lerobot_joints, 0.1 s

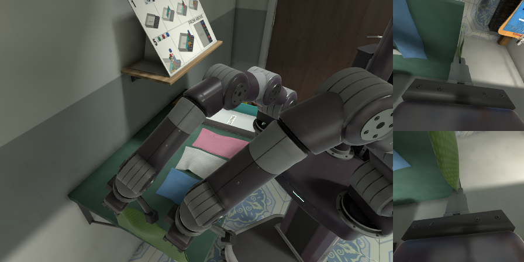R joints -19 50 7 62 -36 55 89, 631 -103 146, 32 -40 -86, 77 64 0, 2. L joints -11 21 24 91 30 31 -64, 514 44 144, 24 -30 -92, 78 63 -1, 2. Torso joints 658. Base. Camera 565 320 704, -29 -71 -64, -92 39 -1
{"right_j1.pos": -19.3, "right_j2.pos": 49.8, "right_j3.pos": 7.4, "right_j4.pos": 62.0, "right_j5.pos": -36.0, "right_j6.pos": 55.1, "right_j7.pos": 89.4, "right_grip.pos": 2, "left_j1.pos": -11.1, "left_j2.pos": 20.6, "left_j3.pos": 23.8, "left_j4.pos": 90.9, "left_j5.pos": 29.7, "left_j6.pos": 30.6, "left_j7.pos": -63.9, "left_grip.pos": 2, "t1.pos": 658.2, "forward.pos": 0.0, "left.pos": 0.0, "turn_left.pos": 0.0}

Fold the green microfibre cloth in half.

{"right_j1.pos": -19.3, "right_j2.pos": 49.8, "right_j3.pos": 7.4, "right_j4.pos": 62.0, "right_j5.pos": -36.0, "right_j6.pos": 55.2, "right_j7.pos": 89.3, "right_grip.pos": 0, "left_j1.pos": -11.1, "left_j2.pos": 20.6, "left_j3.pos": 23.8, "left_j4.pos": 90.9, "left_j5.pos": 29.6, "left_j6.pos": 30.6, "left_j7.pos": -63.9, "left_grip.pos": 0, "t1.pos": 658.2, "forward.pos": -0.1, "left.pos": 0.0, "turn_left.pos": 0.0}
